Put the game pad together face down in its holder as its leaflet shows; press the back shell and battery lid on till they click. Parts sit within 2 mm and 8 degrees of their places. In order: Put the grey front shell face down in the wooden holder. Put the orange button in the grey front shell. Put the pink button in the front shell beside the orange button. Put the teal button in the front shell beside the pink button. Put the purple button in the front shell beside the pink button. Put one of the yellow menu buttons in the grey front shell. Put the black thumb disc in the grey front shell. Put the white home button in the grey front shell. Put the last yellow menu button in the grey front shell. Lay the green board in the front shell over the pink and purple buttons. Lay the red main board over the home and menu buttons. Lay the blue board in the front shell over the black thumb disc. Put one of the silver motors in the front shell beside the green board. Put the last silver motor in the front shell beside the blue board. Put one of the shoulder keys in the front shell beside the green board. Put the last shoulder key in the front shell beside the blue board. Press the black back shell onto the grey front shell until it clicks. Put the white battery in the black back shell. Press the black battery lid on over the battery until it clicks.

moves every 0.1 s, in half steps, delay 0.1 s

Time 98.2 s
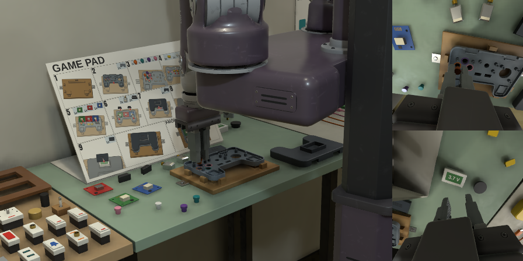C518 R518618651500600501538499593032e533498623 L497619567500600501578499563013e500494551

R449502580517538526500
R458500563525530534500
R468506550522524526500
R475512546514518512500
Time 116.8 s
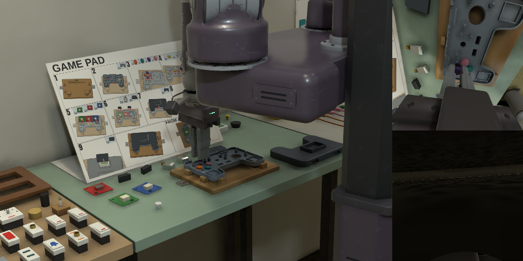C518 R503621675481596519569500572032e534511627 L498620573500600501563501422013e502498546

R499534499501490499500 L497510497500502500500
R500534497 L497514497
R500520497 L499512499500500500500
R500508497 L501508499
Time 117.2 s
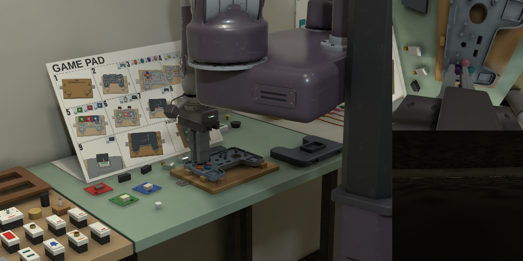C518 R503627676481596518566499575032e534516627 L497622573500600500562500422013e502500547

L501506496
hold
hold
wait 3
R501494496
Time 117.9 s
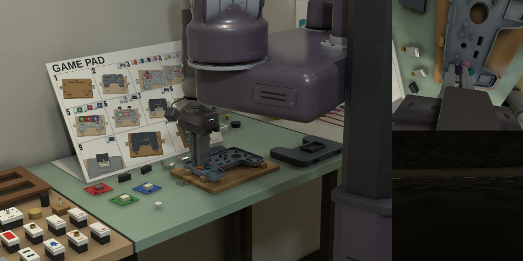C518 R503628676481596518566499575032e534518627 L498624572500600500562500422013e502501547

hold
hold
hold
R500498497500500500479 L501498499500500500510
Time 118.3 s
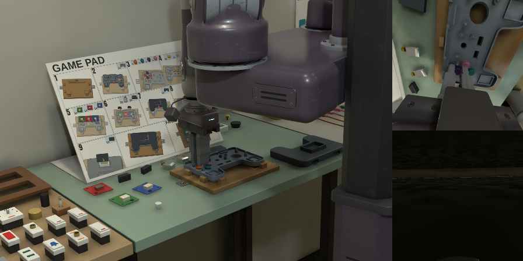C518 R503628675481596518566499575032e534517627 L498624572500600500562500422013e502501547

L501498499500500500504
hold
R500496497
R500490497500500500493 L500492497
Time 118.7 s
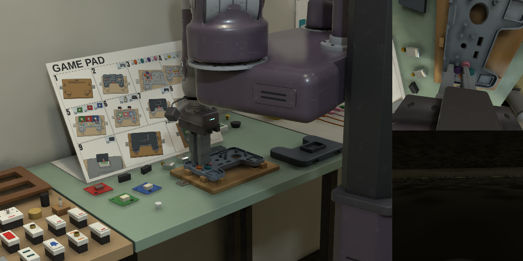C518 R503628675481596518566499575017e534517627 L498624573500600500562500422017e502501547

R500480497500500500504 L500480497
R504464490499500499500 L493468484
R512450478497502497500 L482462461
R520450464489502488500 L469468433500500500511
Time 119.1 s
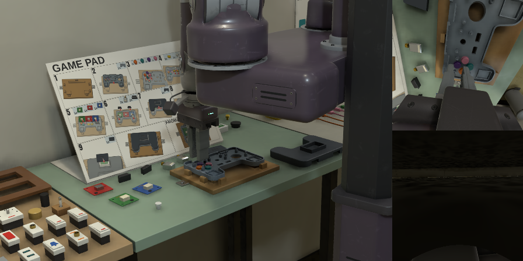C518 R503623674481597518566499575017e534513627 L497619571500600500562500422017e502498546

R528462451478502477500 L455486407
R538478438476504473500 L447500393
R548488423481504477500 L444506387
R557494409488504487500 L445510389499498501500e443502447
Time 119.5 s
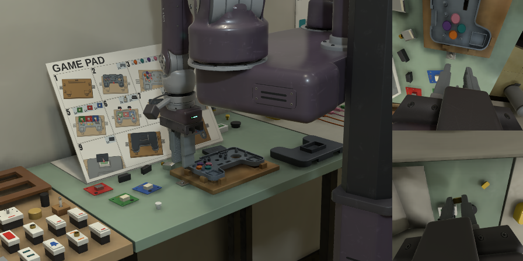C518 R510616663495600505568499573017e533503625 L487616551500600501562501422028e494491538

R563496398494506494500 L451512392e447510431
R561496388497506497500 L459514409e462516429
R552498381499506499500e505476485 L470518437e483522436
R533498376499506499500e488474470 L481516466
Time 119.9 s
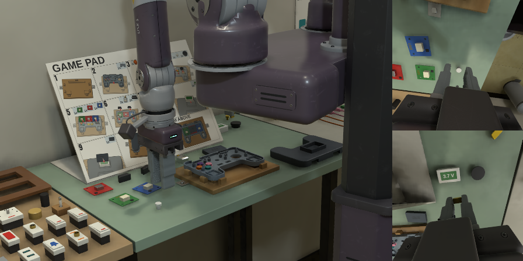C518 R522616642499600502571499571017e534494621 L477620530500600501563500422028e482492527

R514498376499506499500 L490508487
R495500374503506503500
R481498374511506512500
R474500372518506519500
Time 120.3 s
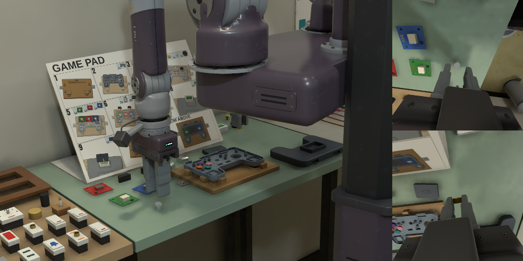C518 R523616616498600504574499567017e529489612 L476621528500600500563500422028e482495520

R470500374522506523500
R471500378519506520500
R472500382512504513500
R478506399504504507500
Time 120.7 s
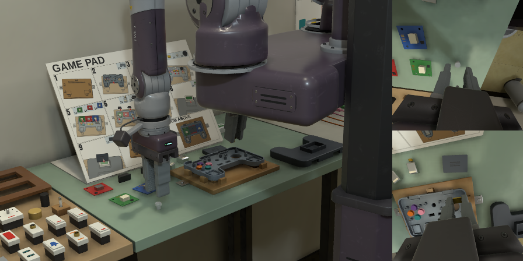C518 R517616589485597519577499564017e513492588 L475621528499600500563500422028e483495519

R486516428
R491516459
R496510482499500501500
Re504502493
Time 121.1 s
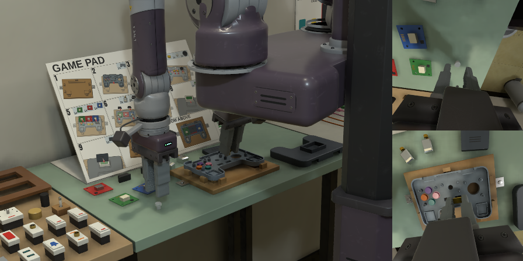C518 R514619576483596520578501563017e506496566 L475621528500600500563500422028e483495519

hold
hold
hold
hold
hold
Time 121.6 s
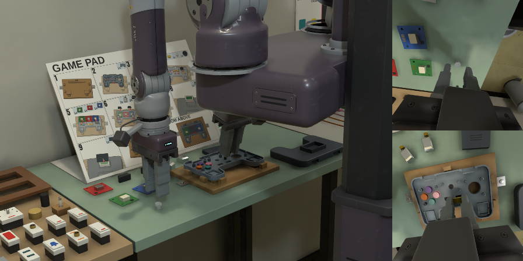C518 R514619575483596520578501563017e506497565 L475621528500600500563500422028e483495519

R501500501
hold
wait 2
R503504500
R503510500
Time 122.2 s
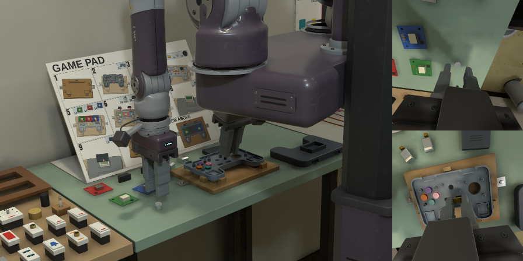C518 R514619576483596520578501563017e506497566 L475621528500600500563500422028e483495520

R503512500
R503512500
R503510500
R503508500
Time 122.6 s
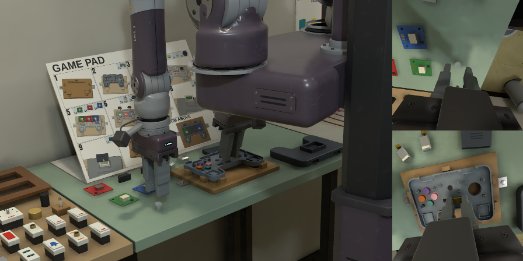C518 R514622576483596520578501563017e506500566 L475621528500600500563500422028e483495520

hold
R501500499
hold
R501498499
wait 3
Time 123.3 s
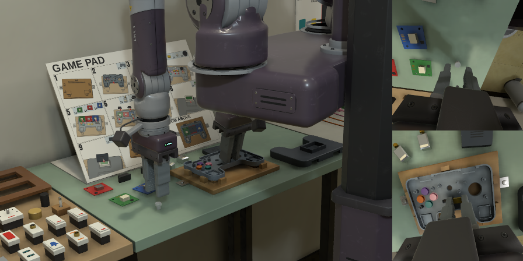C518 R514623576483596520578501563017e505501566 L475621528500600500563500422028e483495520

R503498500
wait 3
R501498499500500500510
R501498499500500500504
hold
hold
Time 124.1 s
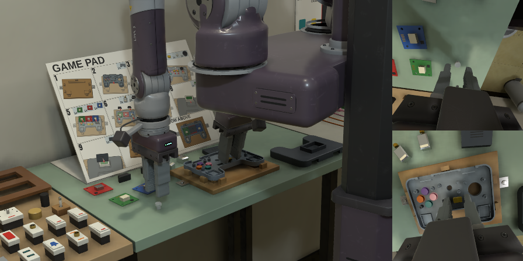C518 R514623576483596520578501563021e505501566 L475621528500600500563500422028e483495520

R503492500
R503480500
R503468511499500499500
R505462534496500496500
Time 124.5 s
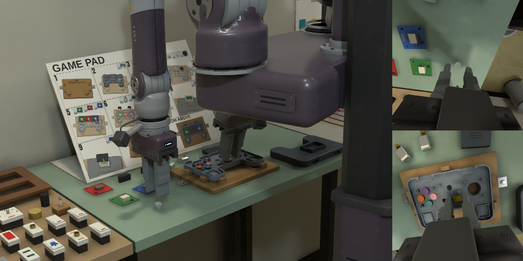C518 R514621576483596520578501563021e506499566 L475621528500600500563500422028e482495520

R506470552487500490524
R507484562475500480500
R510494577472500477500
R511498595481500483500
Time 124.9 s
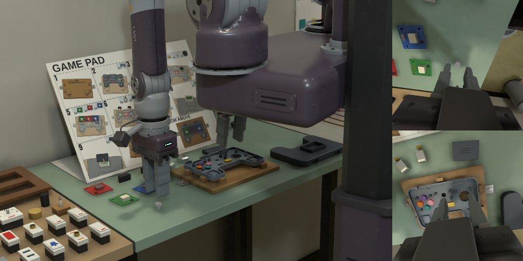C518 R515615586491599510578501563045e512490583 L475621527500600500563500422028e482495520

R515502611489500491500
R516504621
R515506625
R513506626501500499500
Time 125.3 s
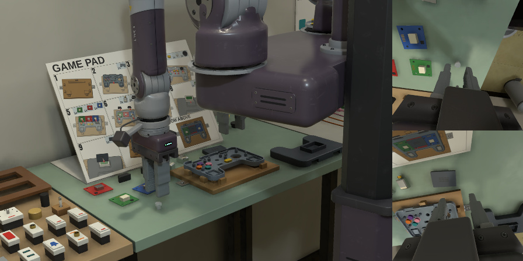C518 R518616609499600500578501563045e523489605 L475621528500600500563500422028e482495520

R510504629
R512504630
R515506628
R515508625
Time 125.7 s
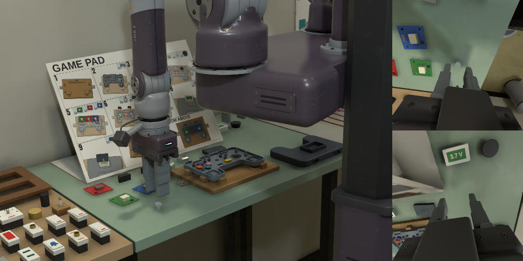C518 R521617637499600500578501563045e533493619 L475621528500600500563500422028e482495520

R512512605
R507518574
R504518541
R500508514
